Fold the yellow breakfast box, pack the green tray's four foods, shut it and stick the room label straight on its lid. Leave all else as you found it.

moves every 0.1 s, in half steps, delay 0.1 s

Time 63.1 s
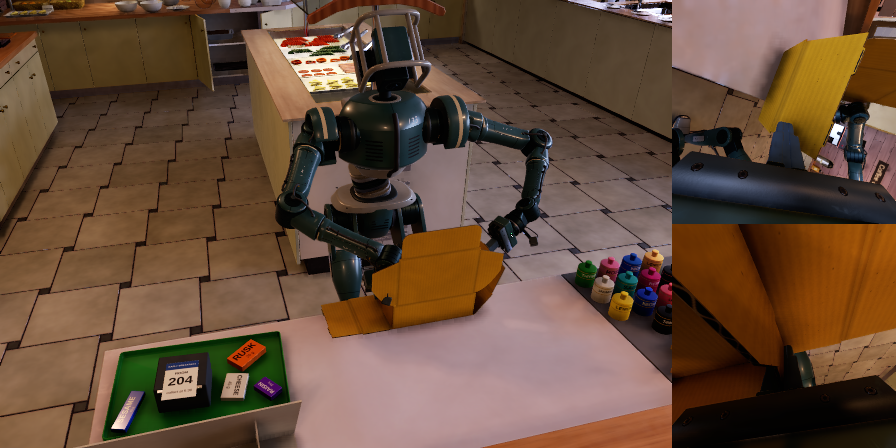C530 R526752583491589544402500479002e465680585 L598732601424550458456413477003e664682690

L461508484503528497500
L463508485503526497500
L478506488500516498500
hold
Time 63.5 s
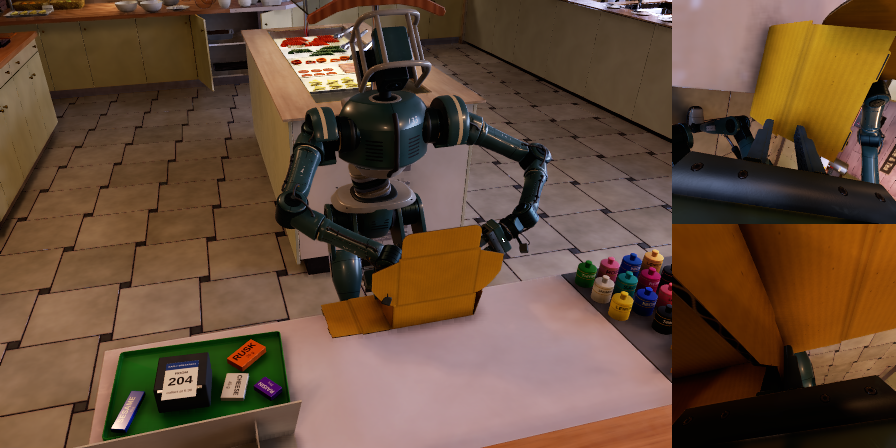C530 R526752583491589544402500479002e465680585 L591733599419553474450415484034e661689682

L500502498
hold
L499502498502500499489
L489500493503502497500
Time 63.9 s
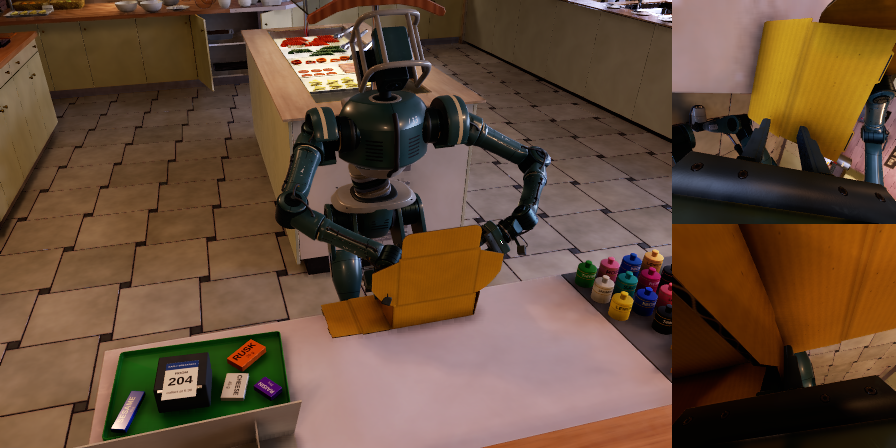C530 R526752583491589544402501479002e465680585 L590733598419553475449415485037e661690680

L478496488501506494500
L470494487501508494500
L472496487502506492512
L478504490503504486500
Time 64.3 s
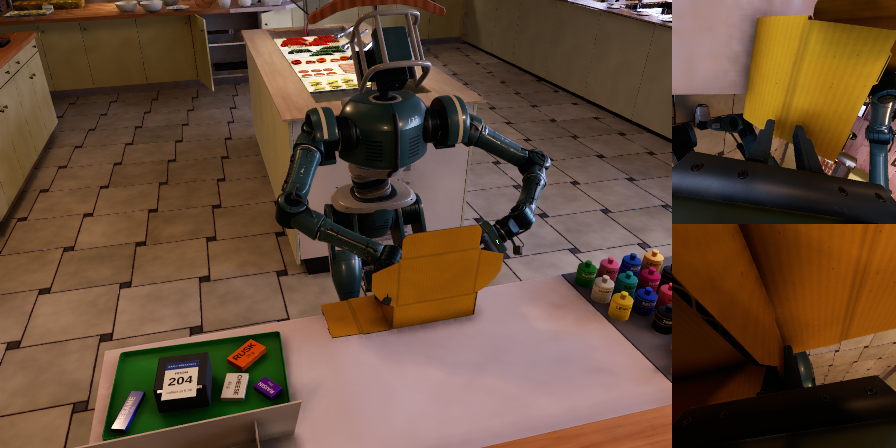C530 R526752583491589544402501479002e465680585 L585732596420556480445417486026e659691675

L485512492505502481513
L487514495508500477500
L490514498508500475500
L492512498507500473500
